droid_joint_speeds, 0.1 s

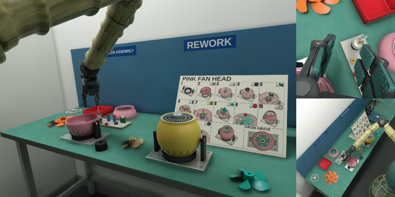R joints 116 12 54 101 89 25 36, 767 202 150, 32 49 -81, 83 -56 -1, 47. Torso joints 626. Base. Camera 84 -605 366, 82 53 -21, 53 -85 -7

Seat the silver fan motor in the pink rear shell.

[-0.28, -0.15, 0.16, -0.59, 0.46, 0.14, -0.67, 0.58, -0.005, 0.000, 0.000, 0.00]
